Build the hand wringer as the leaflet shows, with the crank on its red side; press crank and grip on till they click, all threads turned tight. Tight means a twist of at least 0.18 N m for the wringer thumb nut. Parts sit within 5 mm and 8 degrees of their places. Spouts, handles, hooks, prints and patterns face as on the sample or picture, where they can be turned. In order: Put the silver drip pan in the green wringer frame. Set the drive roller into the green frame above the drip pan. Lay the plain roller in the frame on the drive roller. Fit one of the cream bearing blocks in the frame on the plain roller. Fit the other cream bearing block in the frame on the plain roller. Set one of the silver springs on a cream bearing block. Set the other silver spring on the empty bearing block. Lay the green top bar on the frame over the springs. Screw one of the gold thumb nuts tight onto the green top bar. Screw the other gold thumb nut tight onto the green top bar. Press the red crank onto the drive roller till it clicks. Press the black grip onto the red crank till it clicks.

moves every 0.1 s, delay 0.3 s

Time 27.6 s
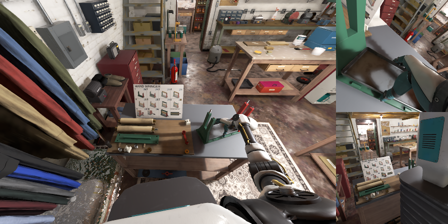C548 R598679366484599495468500595096t515488623i522609623m504608625r488608621l472603603e590612273 E492548

R499502499t500498499i500505497m500505497r500505497l500504498
R499501499t500494497i500509494m500510494r500510494l500509495
Rt499490495i499507495m500507496r500506496l500511493
Rt499495496i499500499m500501499r500501499l500506495
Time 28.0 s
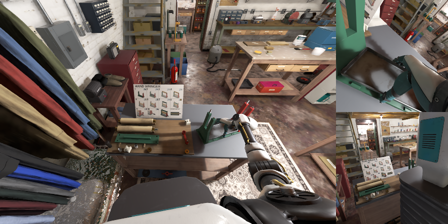C548 R598679366484599495468500595096t516484622i522611622m504609624r488609620l472603602e590612273 E492548

Rt499500499i500496502l499500500
R499495499
R499488499
R500483499
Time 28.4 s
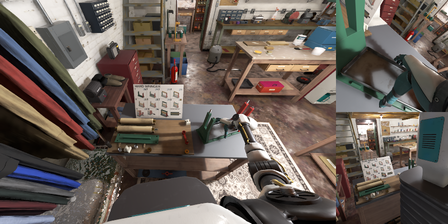C548 R598680366484599494468501595096t515477618i521617618m504616620r488615616l472613595e590612273 E492548

R499482499
R499486500
R499493500
hold
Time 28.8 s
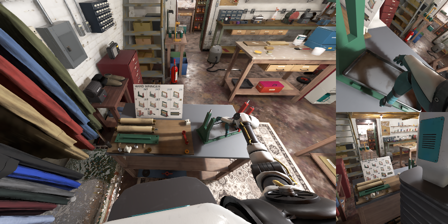C548 R598676365484599494468501595096t515479618i522614619m504614620r488614617l471611597e592612271 E492548

hold
hold
hold
Rt501502501i500499501m500499501r500499501
Rt500504503i501496503m500498502r499482503l501492505
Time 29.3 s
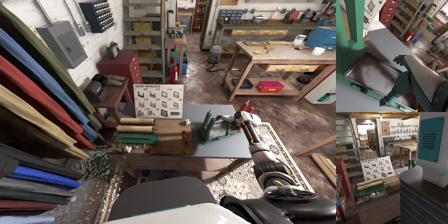C548 R598672366484599494468501595096t515479618i522614619m504614620r488614617l471611597e593611271 E492548

Rt500506504i502494504m501495503r500443491l503462509
Rt500507504i502493504m502493504r502430461l507434490
Rr502453451l506441463
Rr501483461l502469456
Rr501498484l502494472
hold
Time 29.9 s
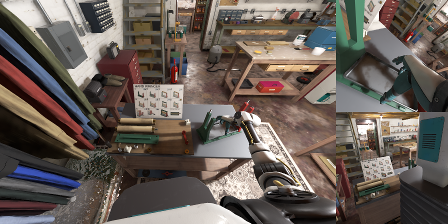C548 R598672366484599494468501595096t515483621i523610623m505611623r487572615l474585607e593611271 E492548

R498499499t500511501i500495501m500494500r501500498l501500497
R494493503500502499500t500517501i500488501m500488500
R489484507499505497500t500515501i500487501m500488500
R481472513498508496500t500513500i500489500m500488500
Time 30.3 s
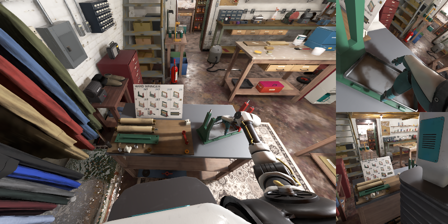C548 R598672366484599494468501595096t515488623i524606624m506607625r490540567l478539561e593611271 E492548

R474463518497511494500t500506500i500489500m500488500
R468459523497514493500t500505500i500496500m500490500
R464459526497516492500t500512500i500496500m500495500r500500499l500501499
R462462528497517492500t500502500i500497500m500498500r499500500
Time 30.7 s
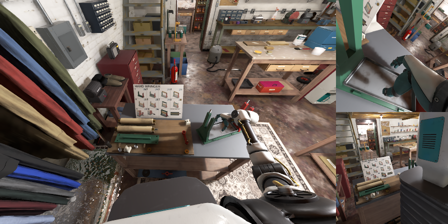C548 R594666368487599494473503596071t515506624i524591626m506593625r490540566l479539560e592612271 E492548

R460464530496518491500t501513499i500492500m500493499r500500499l500500499
R459468531495519490500t500496500i500498500m500499500r500500501
R458472531495519490500
R458478530496518491500l500500501
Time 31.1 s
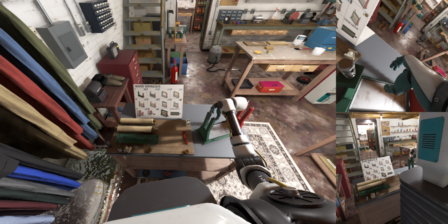C548 R581650378495600492494508600054t515515624i524584626m506584625r490540566l479539559e577616280 E492548

R461483528496516491500
R469489522497513492500
R478493515498509494500
R488498507499505497500r500500499
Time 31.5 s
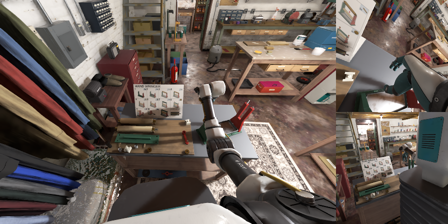C548 R566639390504599486521513597055t515512624i524582626m506582625r490540566l478539559e552610297 E492548

hold
hold
hold
R499500499
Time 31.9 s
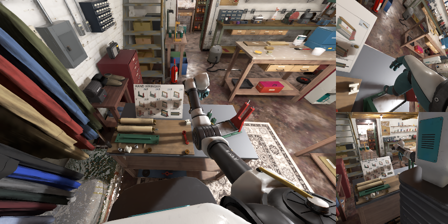C548 R556635397510598481536514592056t515511624i524582626m506582625r490540567l478539560e540601305 E492548

B500500501
B497501508
B492503520
B487506535
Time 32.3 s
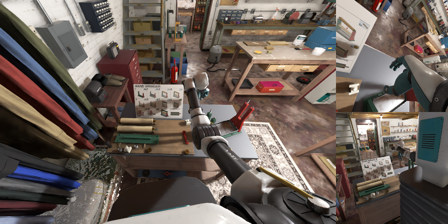C548 R556635397510598481536514592056t515511624i524582626m506582625r490540566l478539560e540601305 E492548

B482508548
B477509557
B474510565
B473511571
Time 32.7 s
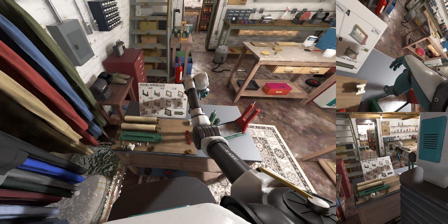C549 R556635396509598481536515592056t515511624i524582626m506582625r490540566l478539560e538601304 E492548

B472511573
B473510570
B475510565
B477509559
